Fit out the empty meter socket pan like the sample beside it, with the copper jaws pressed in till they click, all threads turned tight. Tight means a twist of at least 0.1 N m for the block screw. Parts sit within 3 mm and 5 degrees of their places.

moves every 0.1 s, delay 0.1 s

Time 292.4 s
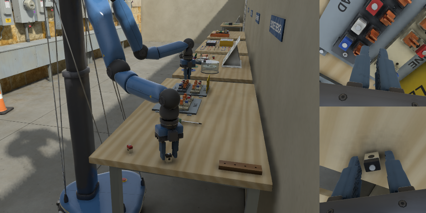C520 R507637477500600500594500534038e455566536 L546619706500600500597500525014e469570684

hold
hold
hold
hold
R500488501
R500476504500499500500
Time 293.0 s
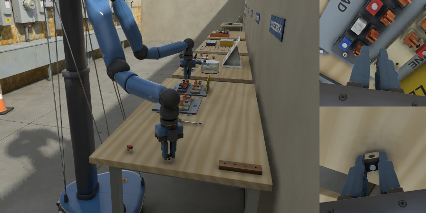C520 R507636477500600500594500534021e455566536 L546619706500600500597500525014e469570684

R500472514500497500500
R501474527500495500500
R501479540500493501500
R502485548500492501500
R502489552501491500500
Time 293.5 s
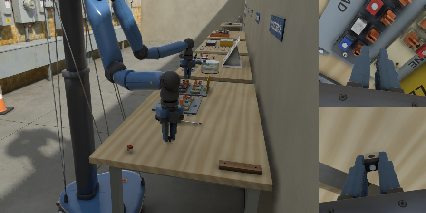C520 R508623488500600499592500540021e451570544 L546619706500600500597500525014e469570684

R502492553501491500500
R502494553501492500500
R502495553501492500500
R502496553500491500500
R503497553500491500500
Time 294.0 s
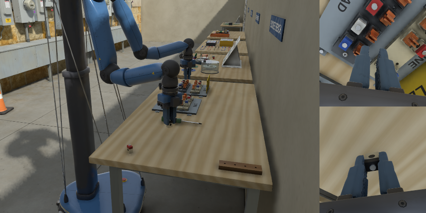C520 R509619519500600499583500556021e442574558 L546619706500600500597500525014e469570684

R503498554501492500500
R502499554501492500500
R502499553501491500500
R503499553501491500500
R503500553501492500500
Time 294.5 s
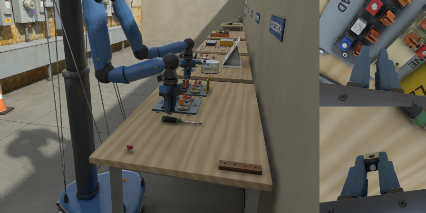C520 R511617549500600499573500569021e435576566 L546619706500600500597500525014e469570684

R502500554501492500500
R502500554501491500500
R503501554501491500500
R503501553501492500500
R502500554500492500500
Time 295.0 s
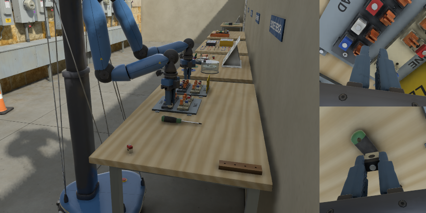C520 R512617578500600499561500580021e434576568 L546619706500600500597500525014e469570684

R503500554500492500500
R503501554501491500500
R503501554501491500500
R503501554501492500500
R503500554501492500500
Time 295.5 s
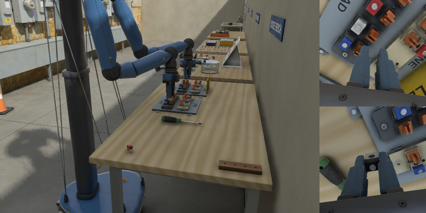C520 R513618607500600499547501588021e441575573 L546619706500600500597500525014e469570684

R503500553501491500500
R503501554501491500500
R503501554500492500500
R503502553500492500500
R503503551501493500500
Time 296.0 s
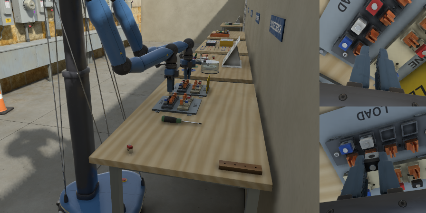C520 R515618636500600499532501595021e452571586 L546619706500600500597500525014e469570684

R502505540501495500500
R501509528501497500500
R500515514
R500518503
R500512499
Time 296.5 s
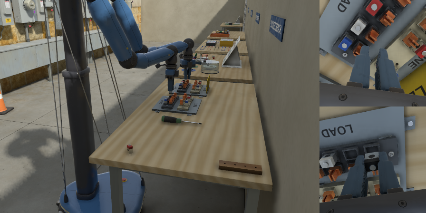C520 R516624653500600500526500597021e458565597 L546619706500600500597500525014e469570684

hold
hold
hold
R500504500
R500508500
R500508500
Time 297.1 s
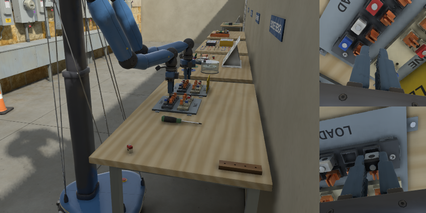C520 R516627652500600500526500597021e458566597 L546619706500600500597500525014e469570684

R500506500
R499505500
R499506500
R500505500
hold
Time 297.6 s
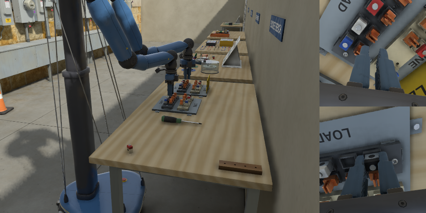C520 R516630652500600500526500597021e458566597 L546619706500600500597500525014e469570684

hold
hold
R500501500500500500510
R500501500500500500508
hold
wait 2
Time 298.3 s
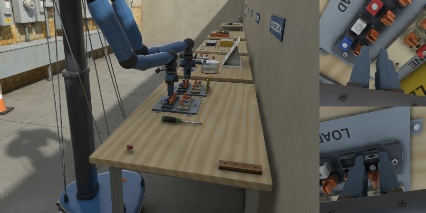C520 R516631652500600500526500597021e458565597 L546619706500600500597500525014e469570684

hold
R500493499
R500482499
R498478493500499500500
R494483480499497500500
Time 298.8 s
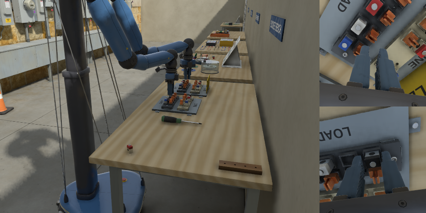C520 R516627652500600500526500597029e458566597 L546619706500600500597500525014e469570684

R490489466499495500509
R486493455500494500500
R484497449500493500500
R484498447500492500500
R485498448500491501500
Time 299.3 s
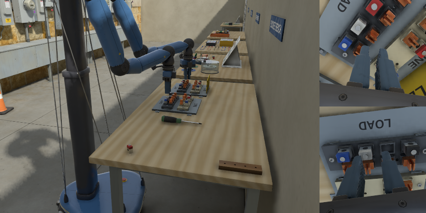C520 R510621633501600500517500599029e448572583 L546619706500600500597500525014e470570684

R485499448499492501500
R485500449499492500500
R485500448499492500500
R485500448499492500500
R484500447499492500500
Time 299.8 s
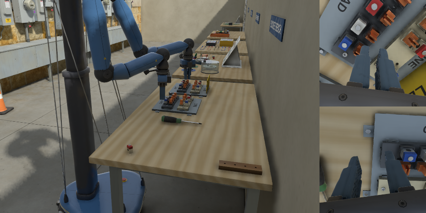C520 R502621605500600500501500600038e431576569 L546619706500600500597500525014e469570684

R484500448499492500500
R485500448499492500500
R485500448500492500500
R485501448500491500500
R485501447499491500500
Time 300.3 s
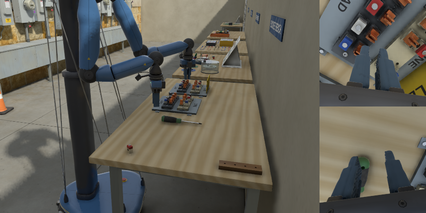C520 R493620576500600501486499599038e415575566 L546619706500600500597500525014e469570684

R485501447498492500500
R485501447499492500500
R486501447499492500500
R485502447499492500500
R485502447499492500500
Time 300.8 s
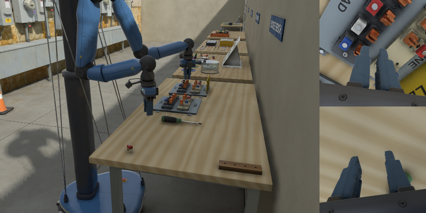C520 R484621547500600501470499596038e410574574 L546619706500600500597500525014e469570684

R485502447499492500500
R485503447498492501500
R485504447498492501500
R485505447499492500500
R486507447499492500500
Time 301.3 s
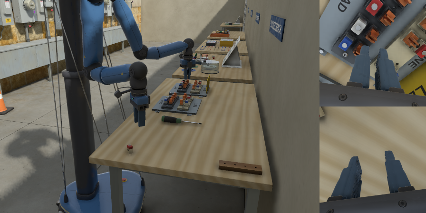C520 R477622522500600500458500591038e420576575 L546619706500600500597500525014e469570684

R486509448499492501500
R488511456499493501500
R491513469499495500500
R495511483499497500500
R498505493
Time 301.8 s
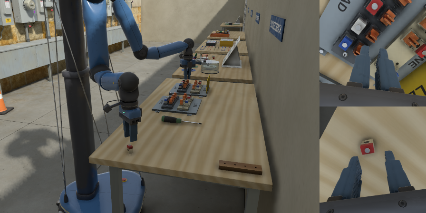C520 R469627495500600500445500583038e429576564 L546619706500600500597500525014e469570684

hold
hold
R501500500500500500500
R501506500
R500516501500501500500
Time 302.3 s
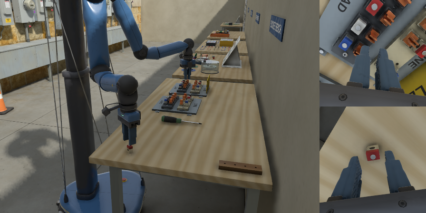C520 R469629494500600500444500583038e430576563 L546619706500600500597500525014e469570684

R499519501
R500515501500501500500
R500508500
R500503500
hold
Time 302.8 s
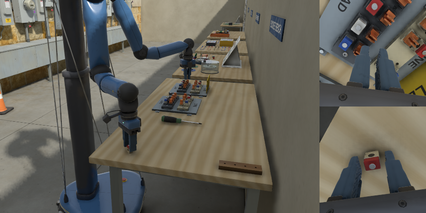C520 R469636494500600500445500583038e429576564 L546619706500600500597500525014e469570684

hold
R500500500500500500462
hold
hold
hold
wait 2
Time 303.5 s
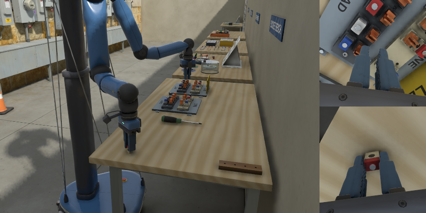C520 R469637494500600500445500584022e429576564 L546619706500600500597500525014e469570684

hold
hold
R500487501
R500475503500501500500
R504471514500503500500
R508474527501505500500
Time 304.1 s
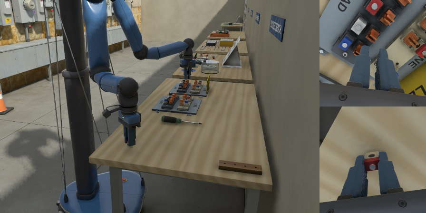C520 R469630495500600499446501584021e429576564 L546619706500600500597500525014e469570684

R511479539501507500500
R514484547500508500500
R515488551500508500500
R515491552501509500500
R515494552501509500500
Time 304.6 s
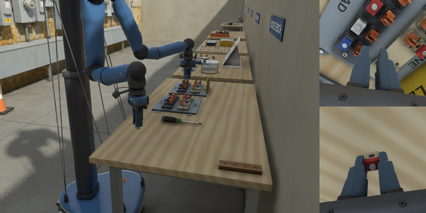C520 R475620516500600499457501590021e422576574 L546619706500600500597500525014e469570684

R515496552501508499500
R515497551501508499500
R516498552501509500500
R516499553501509500500
R516499552501508499500
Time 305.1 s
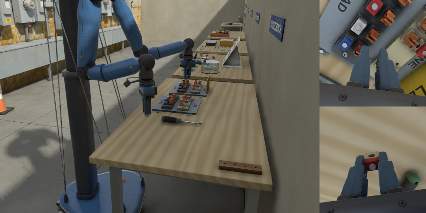C520 R485618547499600499474501597021e411574574 L546619706500600500597500525014e469570684

R516499552501508499500
R516500552501509500500
R516500553501509500500
R517500553501509500500
R517500553501508500500
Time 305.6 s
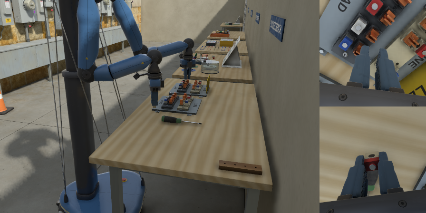C520 R493617575500600499490501599021e414575566 L546619706500600500597500525014e469570684

R516501553501508500500
R516501553501509500500
R516500552501509500500
R516500552501508500500
R516501553501508500500
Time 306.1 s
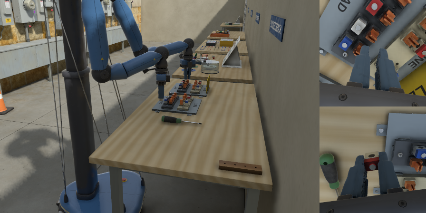C520 R502618604500600499506501600021e430576569 L546619706500600500597500525014e469570684

R516501553501509500500
R516501553501509500500
R516502553501508499500
R515503550501507499500
R512505540501505500500
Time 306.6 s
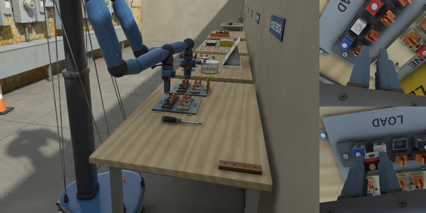C520 R510619633500600499522501598021e447573582 L546619706500600500597500525014e469570684

R509509528501503500500
R505515514
R502519504
R500513499500500500500
hold
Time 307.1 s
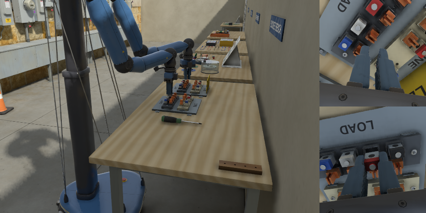C520 R513626643500600500526500597021e453569590 L546619706500600500597500525014e469570684

hold
hold
R500504500
R499507500
R499507500
R500506500
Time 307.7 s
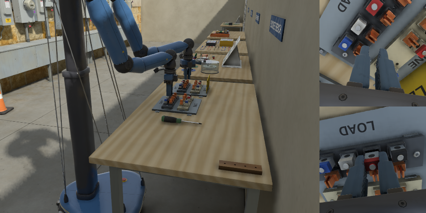C520 R513628643500600500526500597021e453569590 L546619706500600500597500525014e469570684

R500506500
R500505500
hold
R500501500
hold
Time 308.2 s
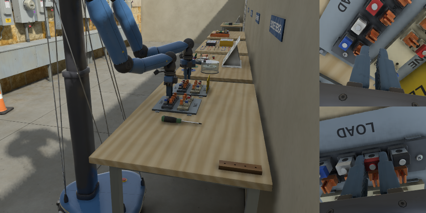C520 R513631643500600500526500597021e453569590 L546619706500600500597500525014e469570684

hold
R500501500500500500510
R500501500500501500508
hold
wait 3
R499493500 L500499500500500500540
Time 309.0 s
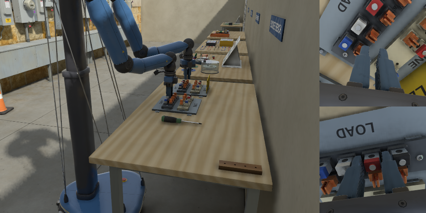C520 R513631643500600500526500596029e453569590 L546619706500600500597500525014e469570684

R499481500 L500499500500500500540
R499472494 L500500500500500500540
R498469484 L499500500500500500540
R496474471500499500540 L499500500500500500540
R494482460500500500540 L500499499500500500540
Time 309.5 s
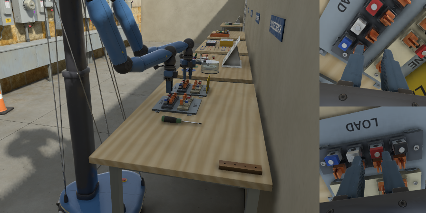C520 R513620639500600500526500596029e452570588 L546619706500600500597500525036e470570684

R493490453500500500540 L500499499500500500540
R493495451500500500540 L500499499500500500533
R493497451500500500540
R492499451499500500533
R492500451 L500500501
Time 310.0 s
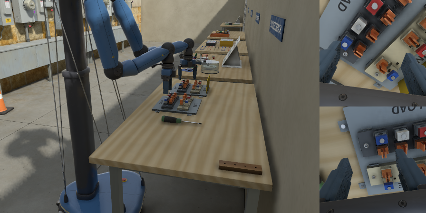C520 R509614615500600501526499597075e442575576 L546619706500600500597500525094e470570684

R493501451
R493502451
R493503452
R494504460
R496506471
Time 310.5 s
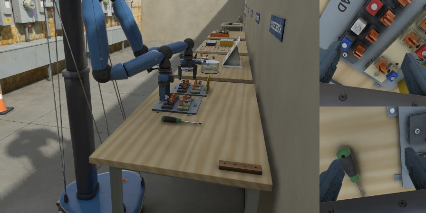C520 R505615588500600501526499597094e430576568 L546619706500600500597500525094e470570684

R498505483
R499503493
hold
hold
hold
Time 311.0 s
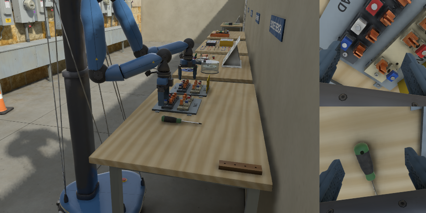C520 R504617580500600500526500597094e427576567 L546619706500600500597500525094e470570684

hold
hold
hold
hold
hold
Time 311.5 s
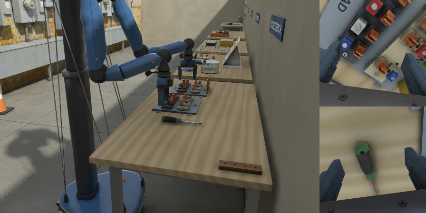C520 R504617580500600500526500597094e427576567 L546619706500600500597500525094e470570684

hold
hold
hold
hold
hold
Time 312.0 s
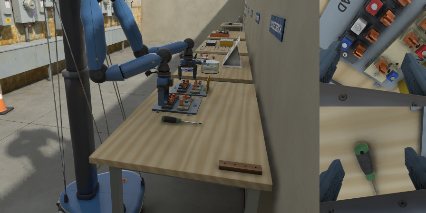C520 R504617580500600500526500597094e427576567 L546619706500600500597500525094e470570684

done
